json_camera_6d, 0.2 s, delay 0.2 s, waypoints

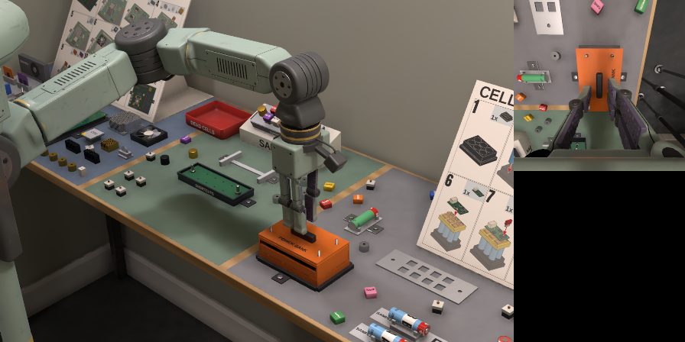R 76 73 1412, 5 87 49, -71 38 -60, 27. Base. Camera 856, -5 -87 -49
{"arm": {"position": [0.076, 0.073, 1.412], "rotation": [0.707, 0.315, -0.633, -0.705, 0.376, -0.601], "gripper": 0.027}, "base": [0.000, 0.000, 0.000]}

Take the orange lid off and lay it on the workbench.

{"arm": {"position": [0.076, 0.080, 1.416], "rotation": [0.712, 0.315, -0.627, -0.700, 0.375, -0.607], "gripper": 0.027}, "base": [0.000, 0.000, 0.000]}
